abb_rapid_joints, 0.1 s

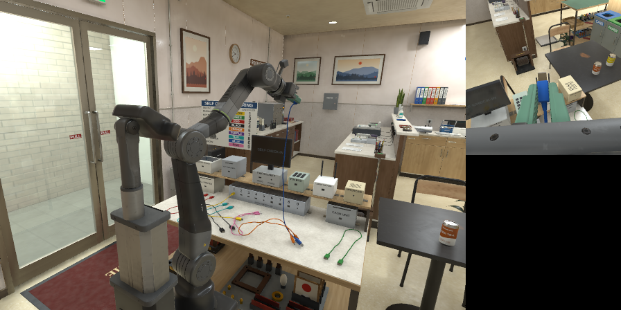R joints 12 3 43 -6 67 5, 499 -185 626, 87 -29 -39, -32 -95 0, 14. Torso joints 331. Base. Camera -555 -516 656, 83 50 -24, 51 -86 2
MoveAbsJ [12.3,3.4,42.6,-6.2,67.0,4.9], vmax, fine, tool0;
g_MoveTo 13.7;
Set_torso [330.9];
Set_base [0.0,0.0,0.0];

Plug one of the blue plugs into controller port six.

MoveAbsJ [16.9,5.0,38.5,0.2,69.8,0.2], vmax, fine, tool0;
g_MoveTo 0.0;
Set_base [0.2,0.0,0.0];
